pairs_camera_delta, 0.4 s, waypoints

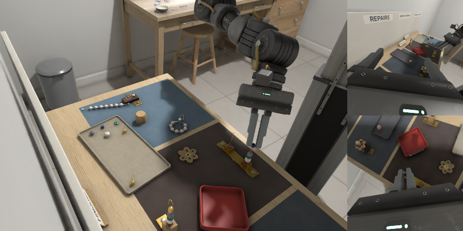R 180 59 584, -20 98 5, -96 -20 18, 9. L 346 225 212, -89 -12 44, 43 -52 74, 110. Base. Camera 507, 4 -76 -65

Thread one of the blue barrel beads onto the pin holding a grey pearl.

R: position x=-1 y=+5 z=+6 grip=-9 | L: position x=+0 y=-1 z=+0 | base forward=+0 left=+0 turn_left=+0.0
